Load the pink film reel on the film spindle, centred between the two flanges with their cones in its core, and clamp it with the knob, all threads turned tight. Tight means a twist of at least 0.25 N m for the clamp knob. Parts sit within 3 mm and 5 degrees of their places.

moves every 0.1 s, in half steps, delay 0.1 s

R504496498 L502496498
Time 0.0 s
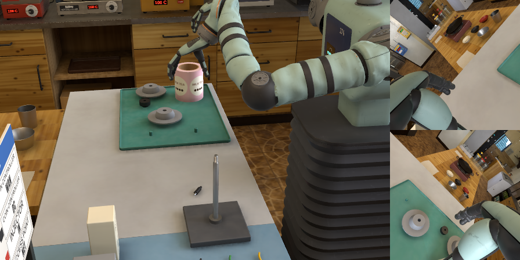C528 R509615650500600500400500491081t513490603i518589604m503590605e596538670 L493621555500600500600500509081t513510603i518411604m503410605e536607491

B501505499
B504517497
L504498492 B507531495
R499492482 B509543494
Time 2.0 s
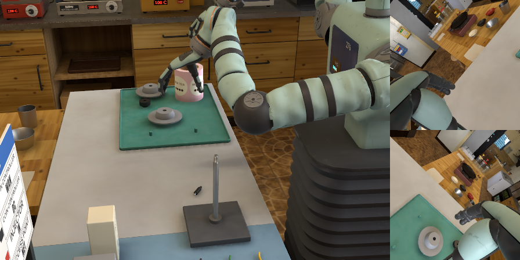C528 R508615622500600500400500495081t513490603i518589604m503590605e595538639 L489621528500600500600500505081t513510603i518411604m503410605e530607462

Re504532532
Re507542538
R502496502500502500500t500502501i500498501m500497500e505542536 L504496496t500498501i500502501m500503500
R497492514496508500500t500508501i500492501m500492500e504532526 L506490477502504500500t500492501i500508501m500508500
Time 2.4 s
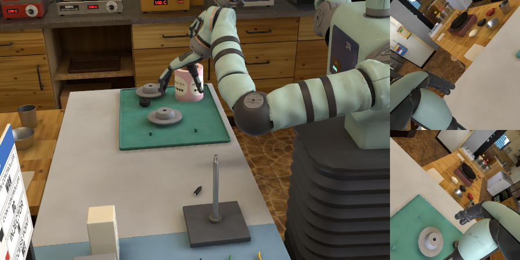C528 R508615621500600500400500495081t513490603i518589604m503589605e597546646 L489621527500600500600500505081t513510603i518411604m503411605e530607462

R490484527492516503500t500511501i500489501m500488500e503514510 L511480453502508500500t500489501i500511501m500512500
R484478535490524503500t500512500i500488500m500488500e502504502 L517472425504512500500t500488500i500512500m500512500
R481474543486530503500t500512500i500489500m500488500 L519464404506514498500t500488500i500511500m500512500
R481476547484532503500t500512500i500489500m500488500 L521462394506516498500t500490501i500506501m500503500
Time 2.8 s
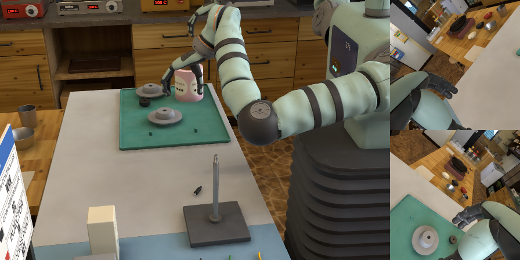C528 R504611629498600491401499512059t513503604i518575605m503575605e597547647 L492616512501600503600499497059t513497604i518425605m504425605e533608447

R482482551484532503500t500513500i500488500m500488500 L523462396504518498500t500497500i500501500m500501500e534508417
R482488553484532501500t500513500i500489500m500488500 L521460398504516498500t500495500i500502500m500502500e537510425
R484492551484530501500t500511500i500489500m500489500 L521460398504516498500t501481497i500512499m500508499e541506427
R485494547484530499500t500508500i500495500m500495500 L521462398504518498500t499500500i500500499m500502500e545504429
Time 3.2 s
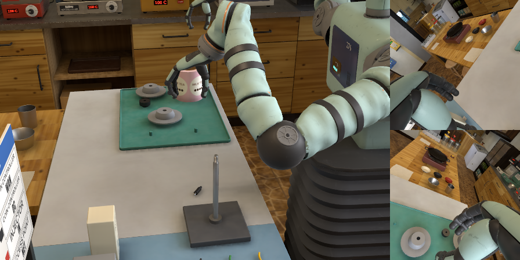C528 R499609641493597479407502536031t513517605i518561606m503561605e596549648 L496608490502600507599499484046t513488605i518430606m504428605e541610429

R487496545482530499500t500503500i500495500m500495500 L521462396506518498500t500504500i500499500m500501500e546498437
R487500543482530499500t500499500i500498500m500499500 L521462396506516498500i500495500e546500443
R487502541482530497500t501508498i500492498m500495499 L521462396504516498500t500505500e544496449
R487506539482528495500t500501500i500499500m500499500 L521462396504516498500e543492453
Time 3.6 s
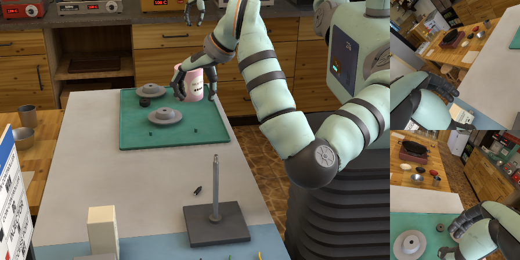C528 R496609649489594468416509553025t513520605i518557606m504558605e594552650 L500601470503599511596500472049t513491605i518429605m504430605e549610418

R489512537482528495500t500508498i500495499m500497499 L521460396506516498500e541488457
R488514535482528495500t499498501i500503501m500501501 L521460398506518498500e539484461
R488514533481528493500m500501500 L519464402504516498500e534478468
R488518529481528491500 L516470419502512498500
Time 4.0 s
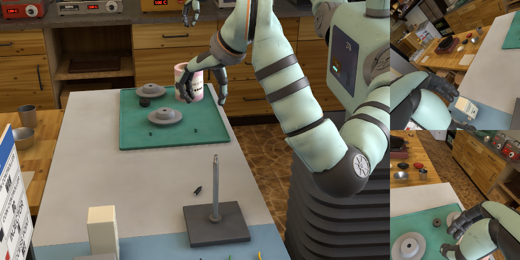C528 R492612658485588455432524569019t513524604i518555605m504556605e589567656 L504592446507599515591500459050t513492605i518429605m504430605e560607407

R488522525481528491500t500498500 L514476441502510500500
R485526521481526489500 L508486469
R483526517481526487500
R483526513481526487500 L502498498
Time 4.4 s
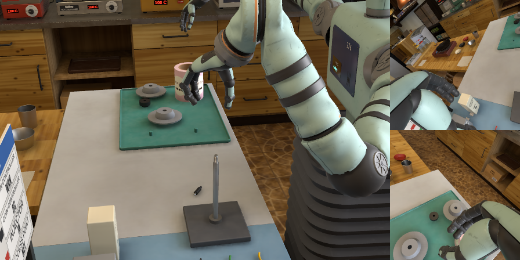C528 R488618663482581445450541577022t512522604i518556606m503557605e582581659 L506589438507598516589501455050t513492605i518429605m504430605e563604404

R483528509481526487500
R482528503483526485500
R484528497485526483500
R481528493485526483500
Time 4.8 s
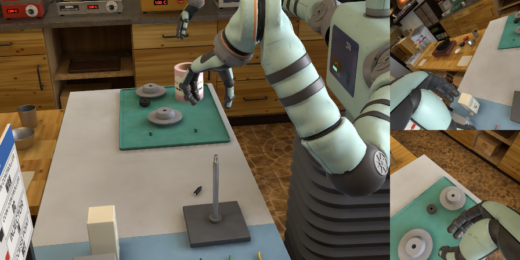C528 R484625664479575438472557578022t512522604i518556606m503557605e572588656 L506589438507599516589500455050t513492605i518429605m504430605e563604404

R479528489485524483500
R479526483487524481500
R478524479488524479500
R478520475490524477500
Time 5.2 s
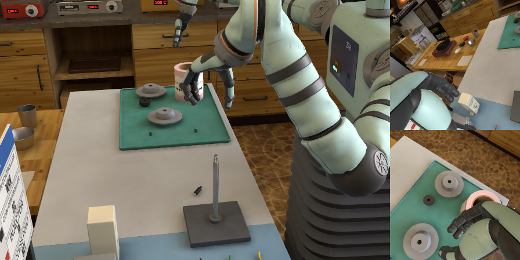C528 R478632661478571433496568573022t512522604i518556606m503557605e561592651 L506589438507599516589500455050t513492605i518429605m504430605e563604404

R478516471492524476500
R480510469496520478500
R484504473499516480500
R493500482499510488500
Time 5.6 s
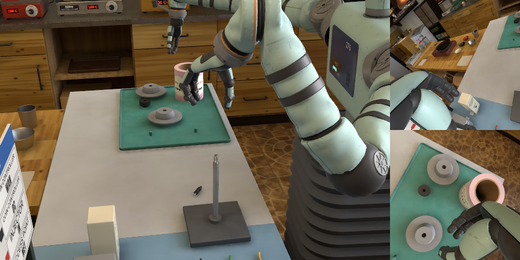C528 R474635656480571433517570569022t512522604i518556606m503557605e551593645 L505589438507599516589500455050t513492605i518429605m504430605e563604404

hold
hold
hold
R504496500
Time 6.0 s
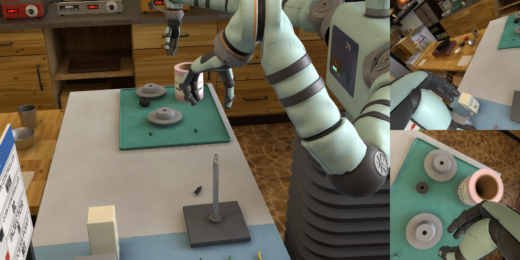C528 R473635655480572433521570569022t512522604i518556606m503557605e548592642 L506589438507598516589500455050t513492605i518429605m504430605e563604404

hold
L502498498
L504496498
L504496498
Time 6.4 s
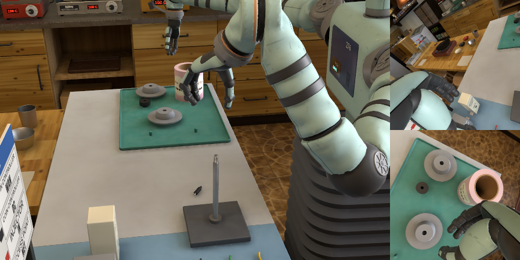C528 R473635655480572433521570569022t512522604i518556606m503557605e548592642 L506589438507598516589500455050t513492605i518429605m504430605e564604404

R504496500
hold
hold
R502500498 L502502500e509490491
R502512498e498516500 L502512500500502498500e530480474
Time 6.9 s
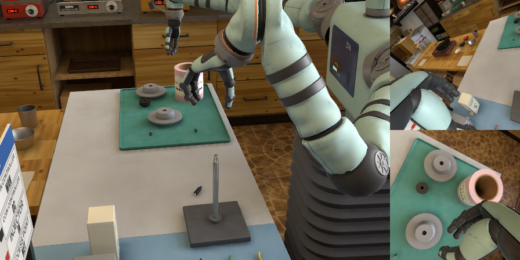C528 R473635655480572433521570569022t512522604i518556606m503557605e548592642 L506589438507598516589500455050t513492605i518429605m504430605e564604404

R504526500e498532504 L502526498e540480467
R502538500e498544504 L502538498e540492469
R502546500e498548506 L500546500e538500475
R502546498e498546506 L500546500e531506482
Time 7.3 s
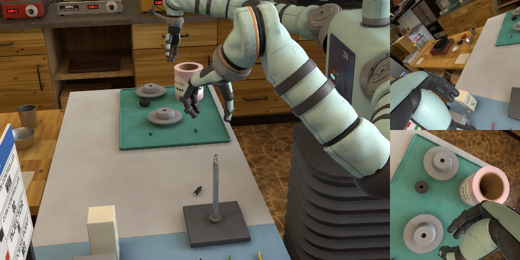C528 R473643655480572433521569569022t512522604i518556606m503557605e548599643 L505597437509598515589499454050t513492605i518429605m504430605e571600398

R502534500500500500500e498536506 L502534498e519510489
R504534500e498536506 L504532498e513514491
R502528498e498534506 L504528500e510514493
R502528500500500500500e499534508 L502530500e508516495
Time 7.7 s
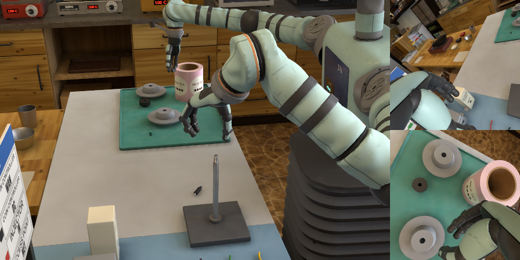C528 R473653655480572434521569569022t512522604i518556606m503557605e549610645 L505606437508598515589500454050t513492605i518429605m504430605e578603394

R502538500e499540508 L502538498e510520495
R502540500e501540508 L502540498e512518495
R504534500e501536508 L504534500e510516495
R504526500e501530508 L506528500e506514498
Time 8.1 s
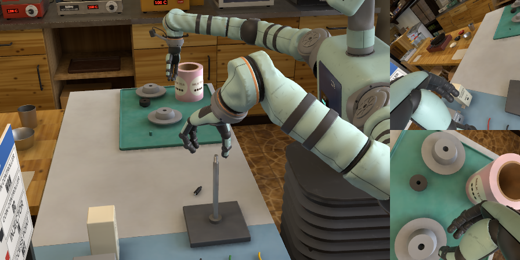C528 R473661655481572434521569569022t512522604i518556606m503557605e549616647 L505615437508598515589499454050t513492605i518429605m504430605e580606393

R504528500e499532508 L506530500e508514499
R504530500e501534510 L504532500e510512499
R502522498e501530510 L504524500e510508503
R502508500500500502500 L506510500e512498503
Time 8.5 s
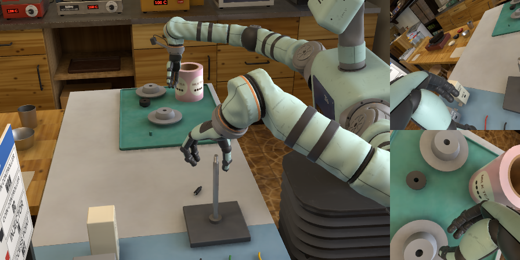C528 R473669655481572434521569569022t512522604i518556606m503557605e550623650 L505622437508598515589500454050t513492605i518429605m504430605e583609393

R504496500 L508498499
hold
hold
hold
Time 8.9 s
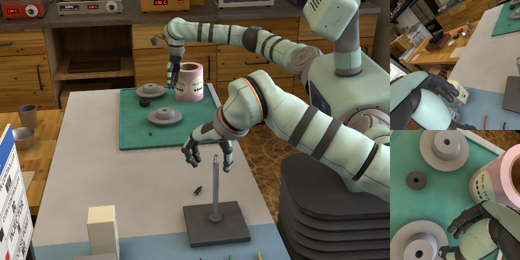C528 R473668655480572434521569569022t512522604i518556606m503557605e551624651 L506622438508598515589500454050t513492605i518429605m504430605e585607393

hold
R500518500
R502536500
R504554498
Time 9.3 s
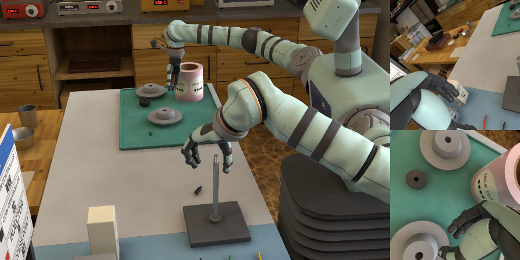C528 R473673655480572434521569569022t512522604i518556606m503557605e551626651 L506622437508598515589500454050t513492605i518429605m504430605e585608393

R504568496
R504566496
R502554496500500500500
R499542492
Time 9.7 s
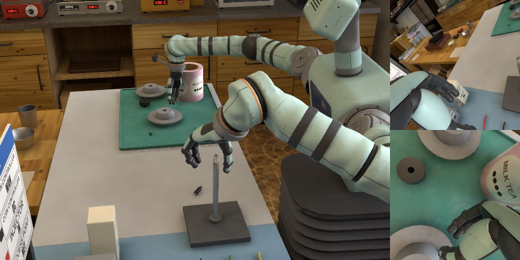C528 R473686654480572434521569569022t512522604i518556606m503557605e551631651 L506622438508598515589500454050t513492605i518429605m504430605e585608393

R499532486
R499518484500500500500
R499506484
R499502488m500502501
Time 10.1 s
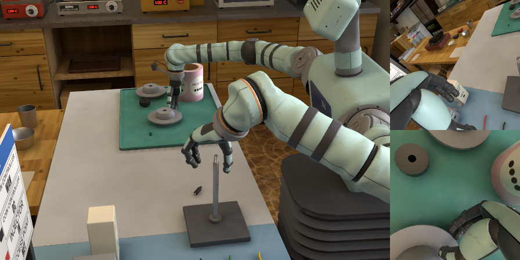C528 R472692651480572434521569569021t512522604i518556606m504554604e550635650 L506622437508598515589500454050t513492605i518429605m504430605e585608393

hold
Rm500504502
Rt500503500i500496500m500500501
Rt500505500i500494500m500497501
Ri500494500m500496501
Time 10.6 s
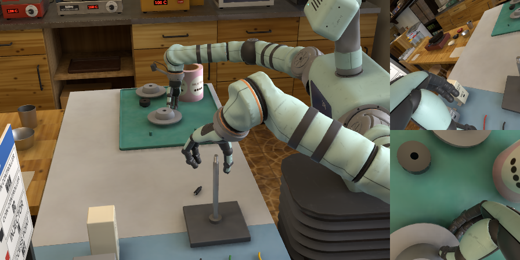C528 R472692650480572434521569569019t512523604i518555606m504554605e550635650 L506622437508598515589500454050t513492605i518429605m504430605e584608393

Rt500504500i500494499m500496500
Rt500504500i500494500m500495500
Rt500504500i500494500m500495500
R502496500t500499500i500501500m500495500
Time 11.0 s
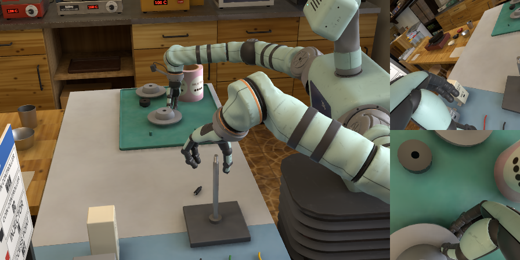C528 R472692650480572433521569569009t513527605i518549606m504548605e550635650 L506622438508598515589500454050t513492605i518429605m504430605e585608393

Rt501508498i500495498m500498499
Rt503524490i499486493m500495496
Rt505536480i498477487m501491493
Rt505536478i498476486m501488493
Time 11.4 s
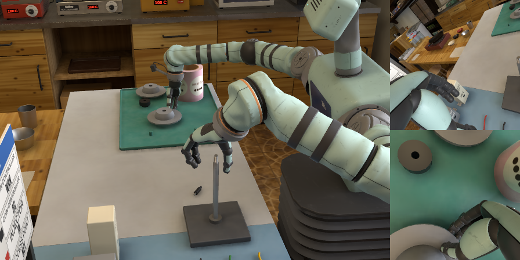C528 R472692650480572433521570569006t513529604i518547605m503547605e550635650 L506622438508598515589500454050t513492605i518429605m504430605e585608393

Ri498476486m501487493
Rt505534480
hold
hold
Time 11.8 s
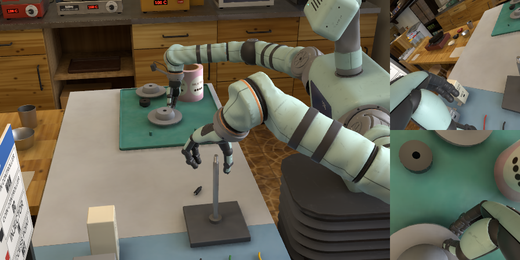C528 R472692650480571433521570568002t513532603i518545604m508546605e550635650 L506622437508598516589500454050t513492605i518429605m504430605e584608393

R502490502
R502476500
R502464498t506533480i498477487m497487492
R502456494
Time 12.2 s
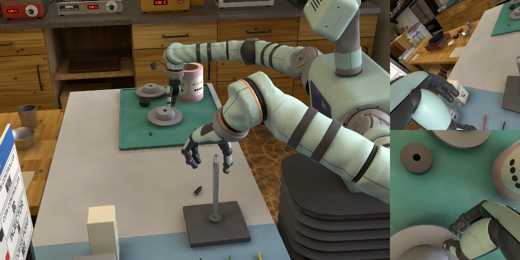C528 R472689650480572433521570568000t512532603i517544604m507546604e550633650 L506622438508598515589500454050t513492605i518429605m504430605e584608393

R499446486
R496434478t508533479i498480488m502490494
R496422472t508534479m503492496
R499418462500496500500
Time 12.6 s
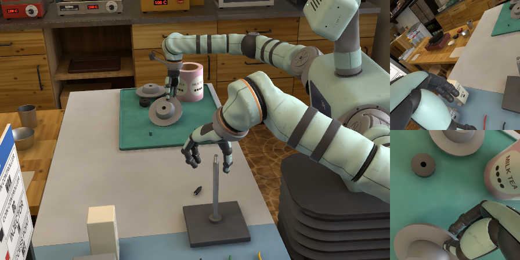C528 R471679647480572434521569569000t512531603i518542603m502543602e550629650 L506622438508598515589500454050t513492605i518429605m504430605e585608393

R508434439498486500500i498482490m499492496
R516452417498474500500
R521462406496472500500
R523468402494474500500 L504498498
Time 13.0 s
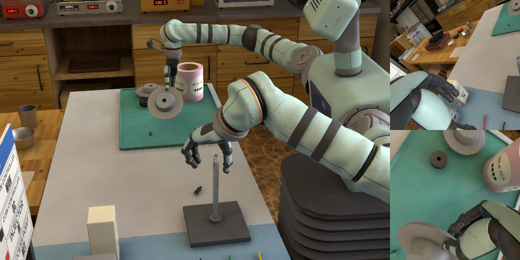C528 R473664631489572432512569571000t512531603i518542603m503543603e550622651 L506622438508598515589500454050t513492605i518429605m504430605e585608393

R523470404490476499500t507535478m501493497
R523470404488478499500
R523470402486480499500
R523472402484482499500
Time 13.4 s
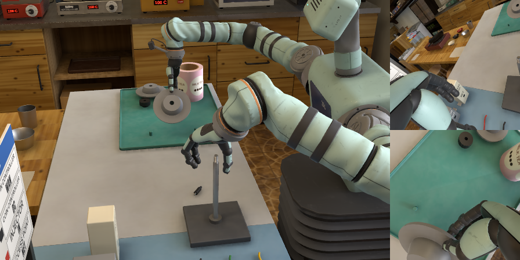C528 R477658613499569427501573569000t512531603i518542603m502543603e549620650 L506622437508598515589500454050t513492605i518429605m504430605e584608393

R523472402482482499500
R521472404482484499500
R521472404482486497500e466516478
R523470402480486495500
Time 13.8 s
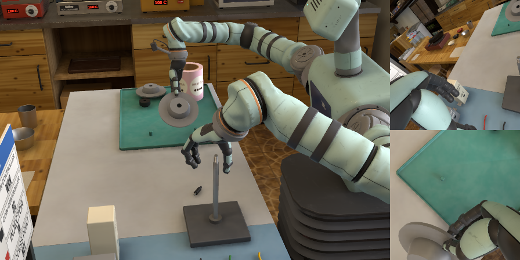C528 R482652591509560421493580560000t512531603i518542603m502543603e545620647 L506622437508598515589500454050t513492605i518429605m504430605e584608393

R523470402478486496500
R523472402478488496500
R523472404478490496500
R523472404476490496500
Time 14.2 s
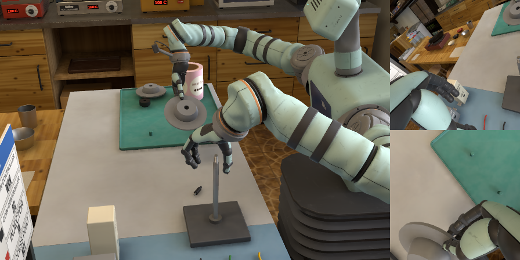C528 R488645566520546414490589545000t512531603i518542603m502543603e535623640 L506622437508598515589500454050t513492605i518429605m504430605e585607393

R523472404475490494500e457526457
R523472404475490494500e459526457
R521474402475492494500e463508457
R521474402477492494500
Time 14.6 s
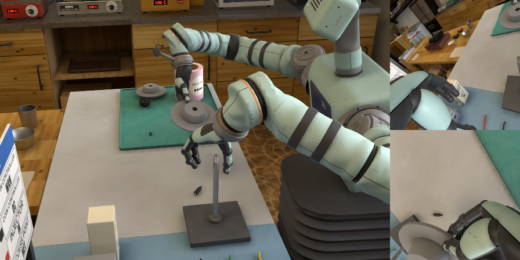C528 R493639544529529409492596528000t512531603i518542603m502543603e527626631 L505622437508598515589500454050t513492605i518429605m504430605e585608393

R523478404477492494500
R525484402477494492500
R525490400477494494500
R523496402479494493500
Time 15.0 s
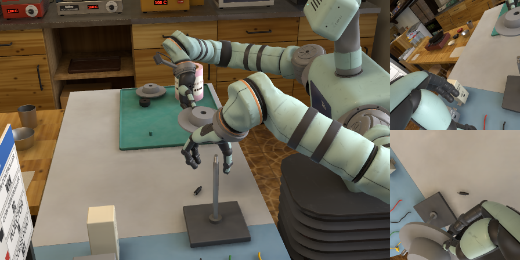C528 R498635522536513407496599513000t512531603i518542603m502543603e519630618 L506622437508598515589500454050t513492605i518429605m504430605e585607393

R523500404481496493500e473538428
R522504408484498495500t508536477m502493497e479538429
R517504429488498497500e486528445
R513502455492500497500
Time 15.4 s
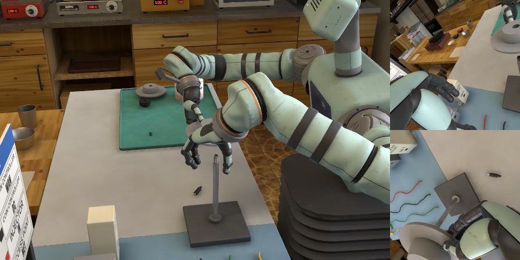C528 R503635501540501408500600501000t512531603i518542603m503544603e514636604 L505622437508598515589500454050t513492605i518429605m504430605e585607393

R509502479
hold
hold
hold
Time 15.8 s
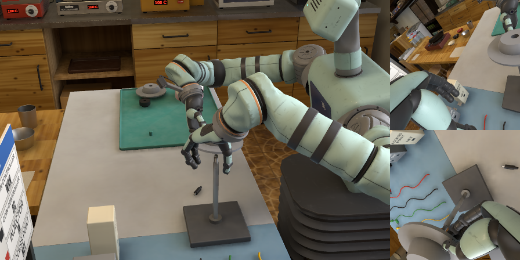C528 R504636496539498408501600498000t512531603i518542603m504544603e513637602 L506622437508598515589500454050t513492605i518429605m504430605e585607393

hold
hold
R502494504
hold
hold
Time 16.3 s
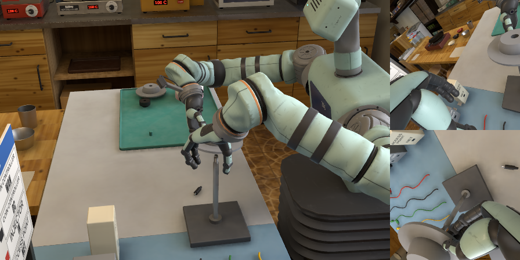C528 R504636497539498408501600498000t512531603i518542603m504544603e513637602 L506622437508598516589500454050t513492605i518429605m504430605e585608393

R504496502
hold
hold
R502506502504500496500
